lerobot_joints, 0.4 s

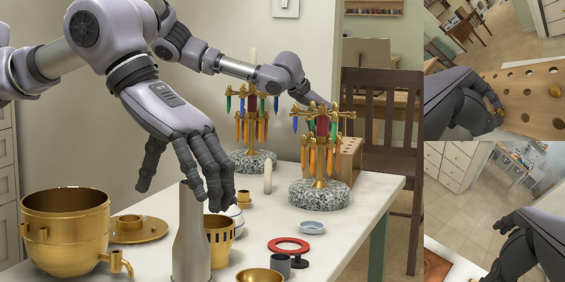R joints 25 25 86 26 -74 -2, 600 -440 270, 0 0 -100, 100 0 0, 96, tips 15 -12 123, 26 105 124, 5 106 125, -16 106 122, -40 102 103. L joints -4 39 78 11 -50 52, 421 620 118, 0 0 -100, -69 -72 0, 0, tips 14 -36 124, 21 -57 125, 5 -44 67, -11 -40 59, -27 -38 54. Torso joints 706. Base. Camera 989 -1107 506, -45 86 -22, 88 47 1
{"right_j1.pos": 25.3, "right_j2.pos": 25.3, "right_j3.pos": 85.7, "right_j4.pos": 25.7, "right_j5.pos": -74.4, "right_j6.pos": -1.9, "right_grip.pos": 100, "right_thumb_x.pos": 15.0, "right_thumb_y.pos": -12.0, "right_thumb_z.pos": 123.1, "right_index_x.pos": 25.9, "right_index_y.pos": 105.4, "right_index_z.pos": 124.4, "right_middle_x.pos": 5.0, "right_middle_y.pos": 106.3, "right_middle_z.pos": 125.3, "right_ring_x.pos": -16.1, "right_ring_y.pos": 106.2, "right_ring_z.pos": 121.7, "right_little_x.pos": -39.7, "right_little_y.pos": 102.0, "right_little_z.pos": 103.2, "left_j1.pos": -4.2, "left_j2.pos": 38.9, "left_j3.pos": 77.6, "left_j4.pos": 10.6, "left_j5.pos": -49.7, "left_j6.pos": 52.4, "left_grip.pos": 0, "left_thumb_x.pos": 13.6, "left_thumb_y.pos": -36.1, "left_thumb_z.pos": 123.6, "left_index_x.pos": 21.3, "left_index_y.pos": -56.5, "left_index_z.pos": 125.3, "left_middle_x.pos": 5.0, "left_middle_y.pos": -43.6, "left_middle_z.pos": 67.4, "left_ring_x.pos": -11.5, "left_ring_y.pos": -40.5, "left_ring_z.pos": 59.1, "left_little_x.pos": -27.1, "left_little_y.pos": -37.6, "left_little_z.pos": 54.5, "t1.pos": 705.8, "forward.pos": 0.0, "left.pos": 0.0, "turn_left.pos": 0.0}

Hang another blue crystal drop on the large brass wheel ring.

{"right_j1.pos": 25.2, "right_j2.pos": 25.2, "right_j3.pos": 85.7, "right_j4.pos": 25.6, "right_j5.pos": -74.4, "right_j6.pos": -1.9, "right_grip.pos": 100, "right_thumb_x.pos": 15.0, "right_thumb_y.pos": -12.0, "right_thumb_z.pos": 123.1, "right_index_x.pos": 25.9, "right_index_y.pos": 105.4, "right_index_z.pos": 124.4, "right_middle_x.pos": 5.0, "right_middle_y.pos": 106.3, "right_middle_z.pos": 125.3, "right_ring_x.pos": -16.1, "right_ring_y.pos": 106.2, "right_ring_z.pos": 121.8, "right_little_x.pos": -39.7, "right_little_y.pos": 102.0, "right_little_z.pos": 103.2, "left_j1.pos": -7.4, "left_j2.pos": 44.1, "left_j3.pos": 85.4, "left_j4.pos": 14.2, "left_j5.pos": -54.7, "left_j6.pos": 55.5, "left_grip.pos": 0, "left_thumb_x.pos": 17.0, "left_thumb_y.pos": -48.1, "left_thumb_z.pos": 119.5, "left_index_x.pos": 20.2, "left_index_y.pos": -43.2, "left_index_z.pos": 120.1, "left_middle_x.pos": 5.0, "left_middle_y.pos": -43.6, "left_middle_z.pos": 63.0, "left_ring_x.pos": -11.6, "left_ring_y.pos": -42.2, "left_ring_z.pos": 55.9, "left_little_x.pos": -27.1, "left_little_y.pos": -38.6, "left_little_z.pos": 52.5, "t1.pos": 705.9, "forward.pos": 0.0, "left.pos": 0.0, "turn_left.pos": 0.0}
